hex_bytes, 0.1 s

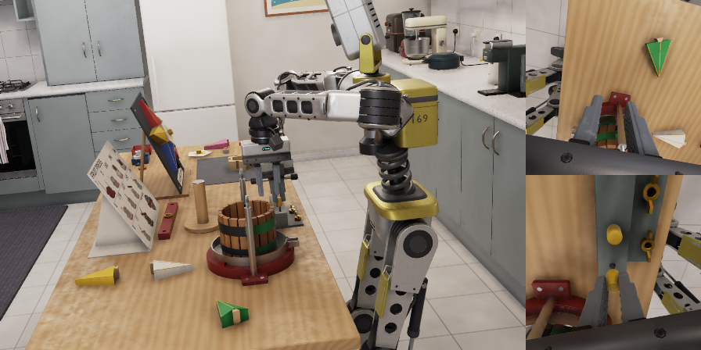R -4 680 1952, 6 98 -17, 94 0 34, 14. L -25 484 1457, 0 100 0, -100 0 -8, 27. Base. Camera 776, -2 29 96, 100 8 0

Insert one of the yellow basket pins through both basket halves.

7BF7F56E5800800800FFF800800800800800800C0B800800800
